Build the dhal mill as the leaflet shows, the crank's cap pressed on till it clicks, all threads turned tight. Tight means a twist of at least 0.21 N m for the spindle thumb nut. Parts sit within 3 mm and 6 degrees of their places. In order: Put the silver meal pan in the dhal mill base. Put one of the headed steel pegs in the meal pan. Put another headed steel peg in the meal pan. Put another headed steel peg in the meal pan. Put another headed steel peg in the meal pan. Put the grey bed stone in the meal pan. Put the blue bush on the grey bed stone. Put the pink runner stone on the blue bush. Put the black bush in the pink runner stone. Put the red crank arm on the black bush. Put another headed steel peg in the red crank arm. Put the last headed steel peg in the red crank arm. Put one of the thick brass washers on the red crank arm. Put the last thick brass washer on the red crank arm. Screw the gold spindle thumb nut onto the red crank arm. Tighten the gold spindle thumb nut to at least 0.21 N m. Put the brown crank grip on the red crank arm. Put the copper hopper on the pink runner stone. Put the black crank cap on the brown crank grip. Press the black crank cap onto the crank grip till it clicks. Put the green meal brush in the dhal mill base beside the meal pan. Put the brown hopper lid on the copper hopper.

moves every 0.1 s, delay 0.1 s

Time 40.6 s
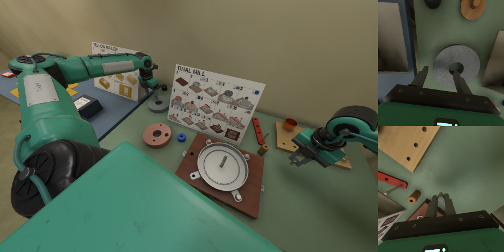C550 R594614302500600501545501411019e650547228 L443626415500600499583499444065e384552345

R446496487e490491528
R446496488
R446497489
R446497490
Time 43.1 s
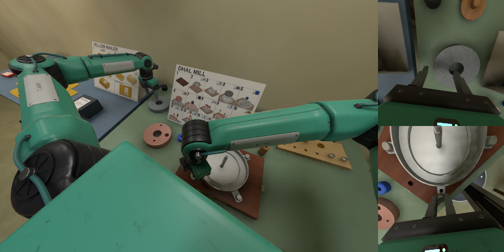C550 R504619294499600500545500411019e595544291 L443626415500600499583499444065e384552345

hold
R500505499 L502509499
R501511499 L503519499
R501513499 L503523499
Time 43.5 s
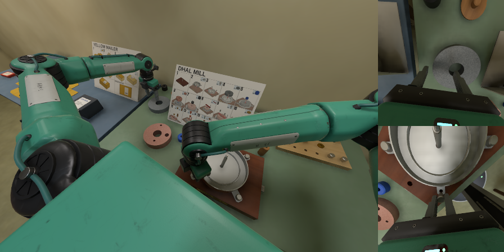C550 R504620294499600500545500411019e595545291 L444628415500600499583499444065e385552345

R501511499 L501520499
R500510498501500500500 L500512499
R500510498
R500511498
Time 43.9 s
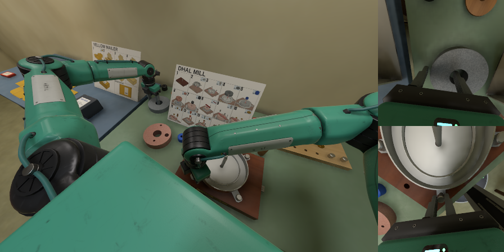C550 R504625294499600500545501411019e595548292 L444636415500600499583499444065e386553347

R500510499
R500506499
hold
hold
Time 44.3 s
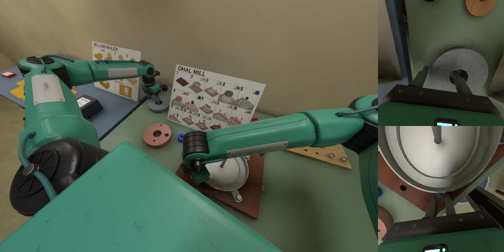C550 R504629294499600500545501411019e594550292 L444636415500600499583499444065e386553347

R500499499500500500526 L500499498500500500460
L500499498500500500460
L500499499500500500460
L501498499500500500490
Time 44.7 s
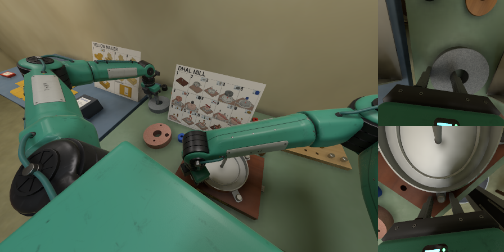C550 R504628294499600500545500411045e594550292 L444636415500600499583499444049e386553347

R501498498 L500496498500500500490
R501488499 L498487496500500500490
R503476498 L495476490
R513466493 L488469476
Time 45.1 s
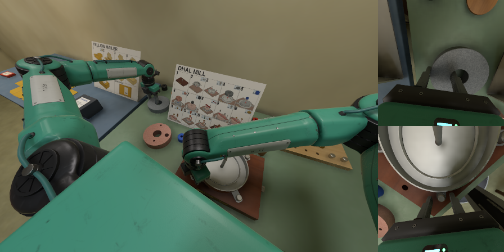C550 R504624294499600500545500411045e595547291 L443633413499600500583501444049e384553344

R526461489 L483466461
R536462486 L488469451
R540464485 L500470449
R542466485 L512473450
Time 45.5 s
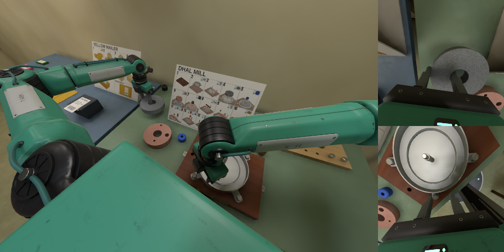C550 R518609290499600501545501411045e610539282 L438622396499600500583501444049e372558331

R542467486 L521473452
R543467485 L527475453
R543468484e537484457 L531478454
R543469484 L535481455499500499500
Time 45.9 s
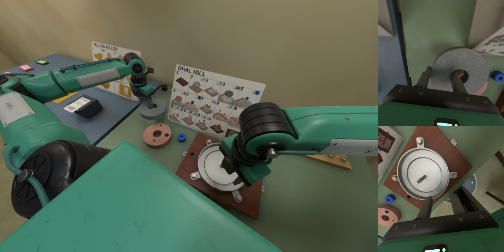C550 R533597285499600501545501411045e623534270 L446614379499600500583501444049e369560328

R543470484 L538482456
R545471484 L540484457
R546472484 L541483459
R546473483 L542483459
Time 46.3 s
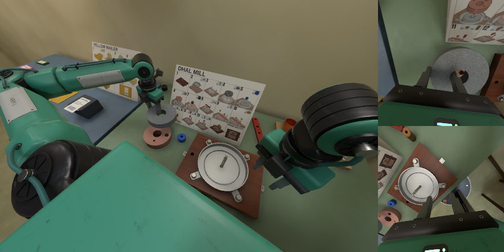C550 R551585279499600501545501411045e637530249 L460609362498600500583502444049e372557332

R547474482e523502443 L543483460e528478528
R547476482e519504442 L544485461e532474531
R548477483e516507443 L545485461e539472532
R548480483e513511445 L545485461e545472532
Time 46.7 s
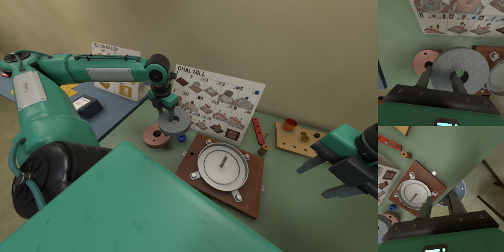C550 R570574272499600501545501411045e647531225 L477603347498600500583502444049e383548344

R548482483e510512448 L546486461499500498500e551471530
R541485484 L546487462e556470527
R531488487 L547487462e561471525
R517494493 L548487462e566473521
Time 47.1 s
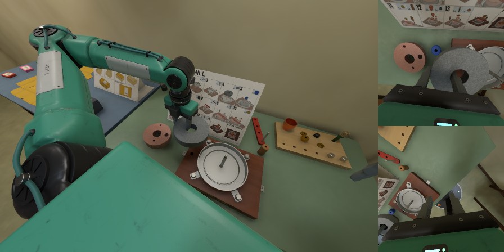C550 R589567266499600501545501411045e652536200 L497599330498600501583502444049e410533359

R506498497 L547489463498501498500e568476515
L547492464e568480511
L546494464e568482506
L540496468e559487502
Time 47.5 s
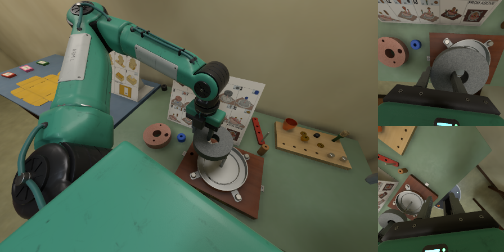C550 R591566265499600501545501411045e651537199 L515597316497600501583502444049e439524364

R499499499 L532496475e545492499
L518496485e523497499
Le507500499
hold
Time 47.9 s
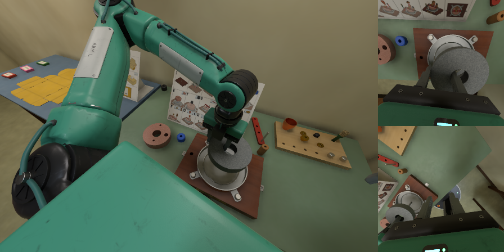C550 R591566266499600501545501411045e651536199 L523597310497600501583503444049e451521364

hold
hold
L501496499498500498500
hold
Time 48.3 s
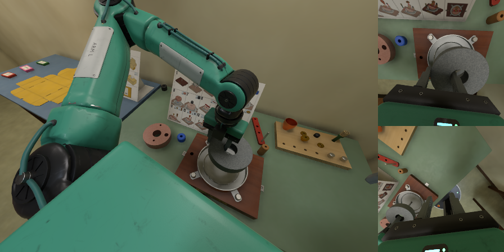C550 R591566266500600501545501411045e651536199 L523597310498600500583502444049e452521364

R497499500
L499496499499500498500
hold
hold
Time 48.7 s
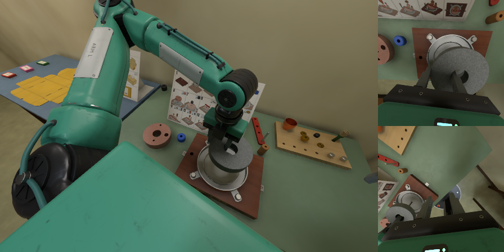C550 R591566266500600501545501411045e651536199 L523597310498600499583501444049e451522364

hold
L497505500499500497500
L495513501498500496500
L494520501
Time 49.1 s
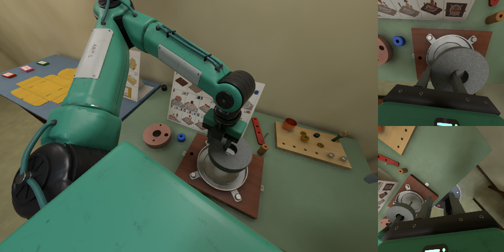C550 R591566266499600501545501411045e651536200 L523600310500600499583499444049e450524365

L497522500e503513504
L499524499e508513503
L500524498e507515503
L499524498499500498500e506518503
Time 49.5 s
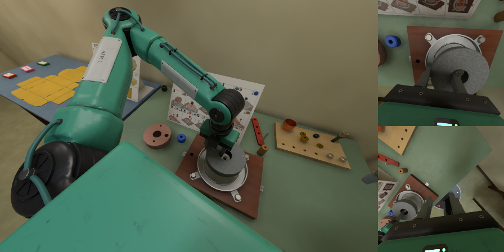C550 R591567266499600501545501411045e651537199 L522613310500600498583499444049e453531367

L499522499e505516502
L500518499e505514501
L500514498e504513501
L500509498e503510500
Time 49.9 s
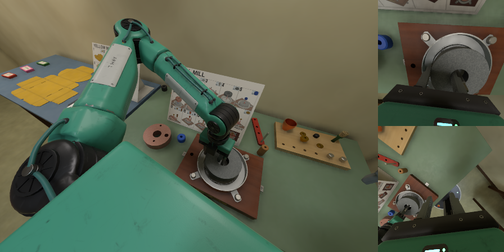C550 R591567266500600501545501411045e651537199 L522622310501600499583499444049e455535368

L500507498e501508500
L500506499e501508499
L500505499e501507499
L500502499e500505499
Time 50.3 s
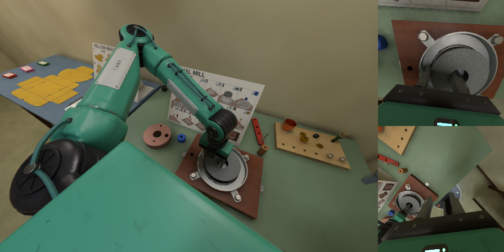C550 R591568266500600501545501411045e652537199 L523627310501600498583498444049e457539369

Le498502499
hold
hold
L500500499500500500510
L500500499500500499504
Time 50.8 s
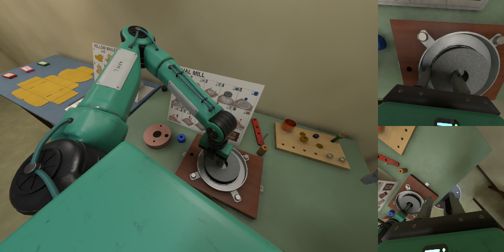C550 R591568266500600501545501411045e652537199 L522627310500600498583499444049e457540369

L501500498
R501500499
L500498498
L501493498
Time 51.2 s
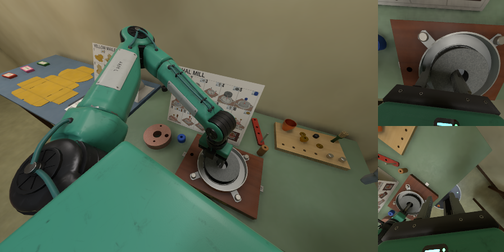C550 R591568266500600501545501411045e652537199 L522628310501600498583498444053e457540369

L501485498500500501500
L500475499
L499465500
L499454500
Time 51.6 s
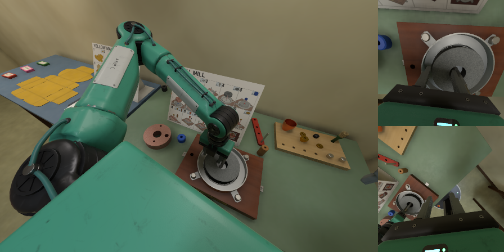C550 R591568266500600501545501411045e652537199 L522619310500600499583499444053e455535368

L497448502e479472493
L485463512499502500500e466483494
L473483525500504500500
L464504534500505500500
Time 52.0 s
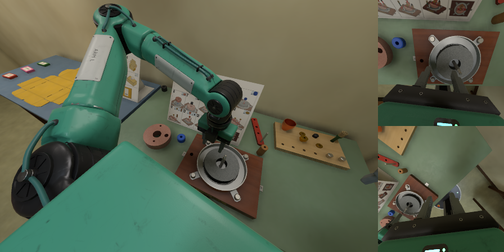C550 R591568266499600501545501411045e651537200 L519605314500600498582499443053e446527366

L461516538500505500500
L461525538501505501500e442526494
L462529536501505501500e448524490
L464532534501505501500
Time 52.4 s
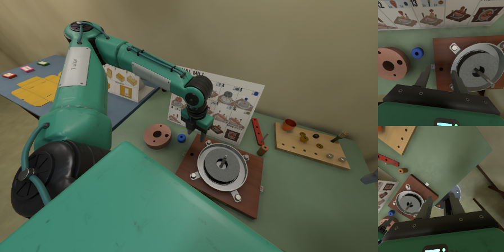C550 R591568266500600501545501411045e652537199 L504612329501600498577498437053e422536364

L466534532501505501500
L472531527501504501500
L478525520501503501500
L488513511
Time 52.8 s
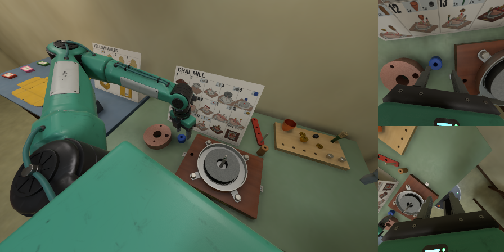C550 R591568266500600501545501411045e652537199 L491626342500600498573499431053e402548358

L496504503
hold
hold
L500506499500501500503e502507501
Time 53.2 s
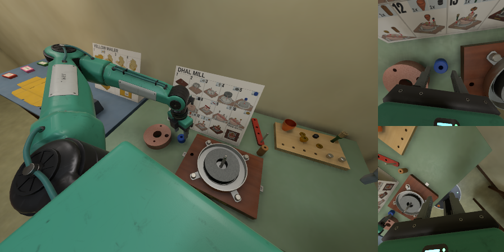C550 R591568266500600501545501411045e652537199 L490628343500600499572499431053e401548358

L500514499e502510502
L500518499500500500500e504509503
L500515499e506503504
L500509498e504501503
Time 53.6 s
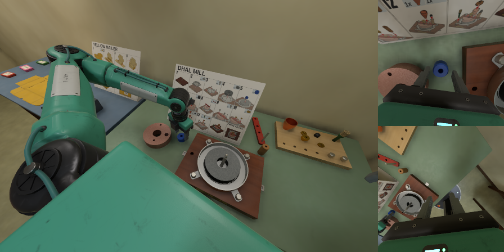C550 R591566266500600501545501411045e652536200 L490632343500600499572499431056e403550358

Le502502501
hold
hold
hold
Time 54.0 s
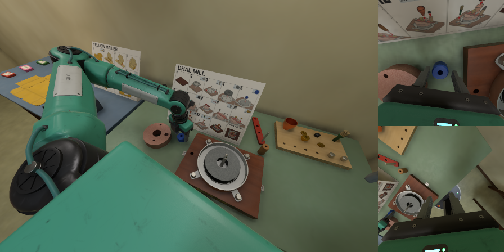C550 R591566266500600501545501411045e652536200 L490633343500600499572499431056e403550359

hold
L499500500
hold
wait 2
L500499499500500500460
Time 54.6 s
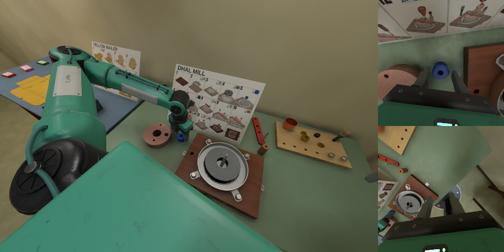C550 R591566266500600501545501411045e652536200 L490633343500600499572499431056e403550358

L500499499500500500460
L500499499500500500460
L499499499500500500490
L501493498500500500490
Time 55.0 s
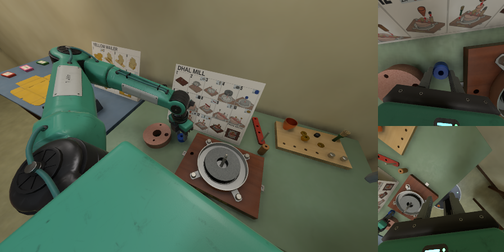C550 R591566266500600501545501411045e652536200 L490633343500600499572499431041e403550359

L503481497500500500490
L511471490
L521465480
L530462472e538474514
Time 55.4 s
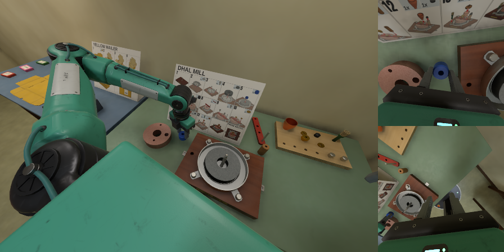C550 R591566266500600501545501411045e652536200 L493625341500600499572499431041e404548359

L533462469
L534465468
L534467466500500499500
L535469466
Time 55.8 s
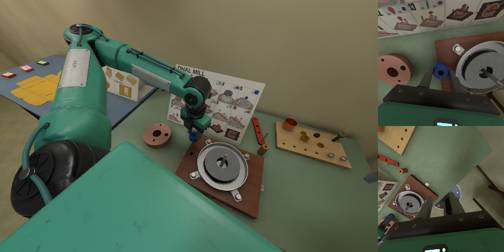C550 R591566266500600501545501411045e652536200 L506610328499600499572500431041e421537364

L536471465e554473503
L537473464e557473499
L538476463e558476495
L535482466e554482493
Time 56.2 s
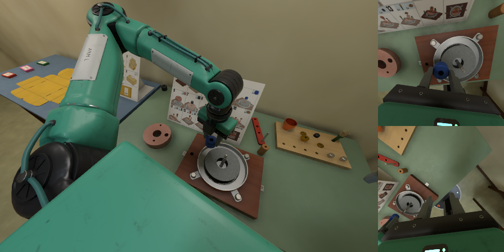C550 R591566266500600501545501411045e651536200 L521599314499600500572501431041e443526365

L530489471e546488493
L519495481e530494495
L508498490
hold
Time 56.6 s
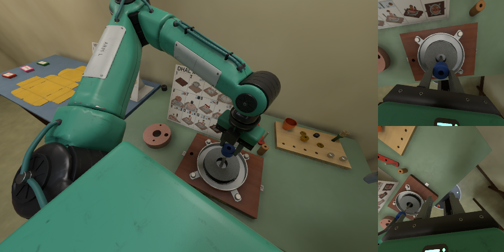C550 R591567266499600501545501411045e651536200 L532595304499600500572501431041e463520362

hold
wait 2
L499500500
L499500501
hold
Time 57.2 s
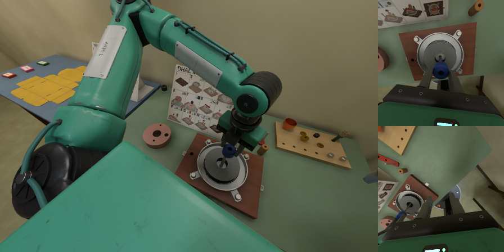C550 R591567266499600501545501411045e651536200 L532595304499600500572500431041e463520362

hold
hold
L498505500
L498511500499500501500
L498513500
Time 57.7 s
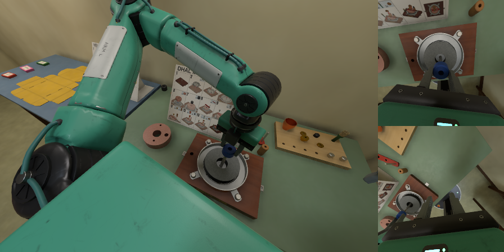C550 R591567266499600501545501411045e651536200 L532597304499600499572500431041e464522363

L499513500500500500500
L499516499
L499520499
L499522499
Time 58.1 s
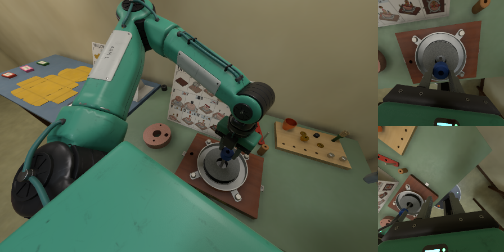C550 R591567266499600501545501411045e651536200 L532602304499600499572500431041e465524364

L498522500
L499522500
L499522500e506511502
L499521499e507510501
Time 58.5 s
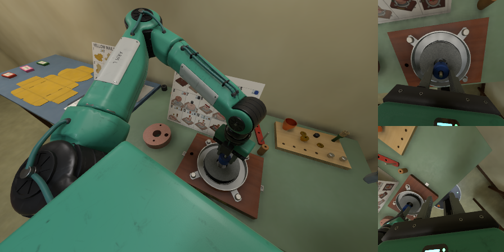C550 R591567266499600501545501411045e651536200 L532612304498600499572500431041e467530365

L499520499e506511502
L499517500
L499515499
L499515499
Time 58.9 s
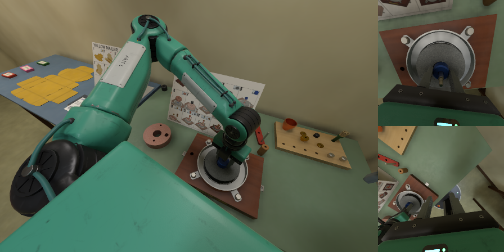C550 R591567266500600501545501411045e652537200 L532619304499600499572500431041e470533366

hold
hold
hold
L499498499500500500524
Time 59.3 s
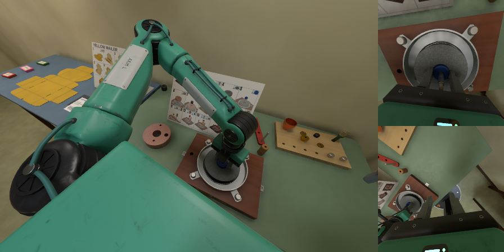C550 R591566266499600501545501411045e651536200 L532622304498600499572500431041e471535366

hold
hold
hold
L499498500
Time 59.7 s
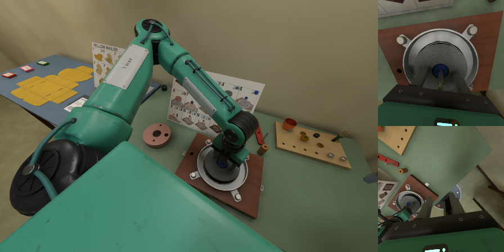C550 R591567266499600501545501411045e651536200 L532622304498600499572501431065e471535366

L500489503
L503480509500501500500
L507481525500504500500
L508488541500506500500
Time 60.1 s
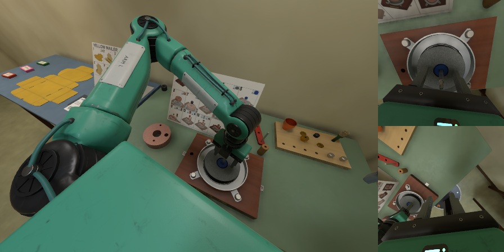C550 R591567266499600501545501411045e651536200 L534616309498600499570501429065e467533366

L499492550500507500500e465502505
L486493550500508500500e458502504
L472494545500508499500e447504503
L463495539501508499500e444505500
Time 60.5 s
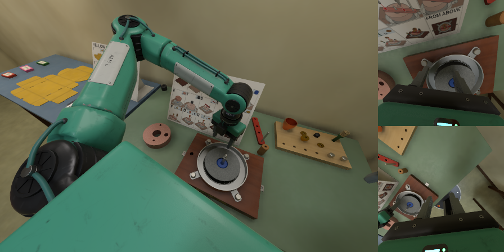C550 R591566266499600501545501411045e651536199 L530613329499600498562499422065e449534368

L456497532501507500500e443506497
L453499528501507500500e442508493
L452501524501507500500e441510490
L450503522501508500500e441513486
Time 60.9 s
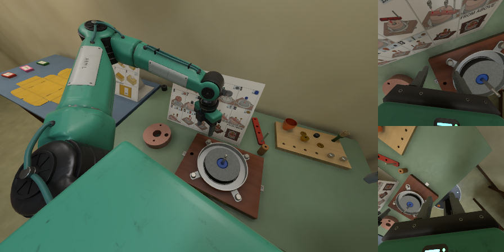C550 R591566266499600501545501411045e652536199 L514613340500600499555499416065e431536366

L449503520500508501500e442515483
L448505518500507501500e443515478
L448507516500507500500
L449508514500507500500
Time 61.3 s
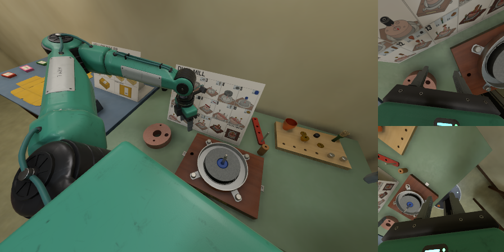C550 R591566266499600501545501411045e652536200 L491615349500600499544499410065e399543356

L448509514501507501500
L448512513501507501500
L448513512500507500500
L450514510500507500500
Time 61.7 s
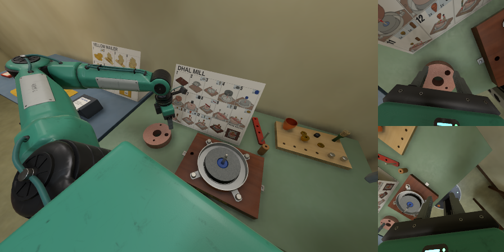C550 R591566266499600501545501411045e652536200 L473619354500600499536499407065e383551345

L457512508500506501500
L468509506501505501500
L483505503
hold
